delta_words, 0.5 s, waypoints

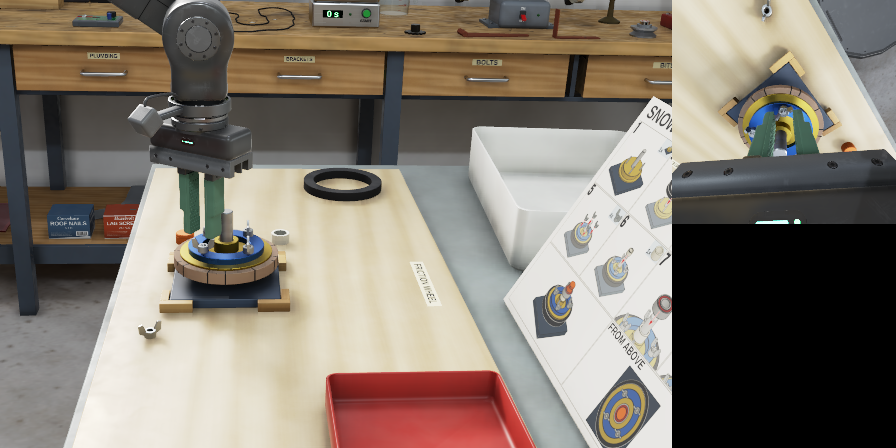R -143 397 981, 0 100 0, -88 0 47, 20. Base. Camera 500, 1 37 93, 100 -4 0

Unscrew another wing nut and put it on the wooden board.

R right 0 cw 43 B500500500
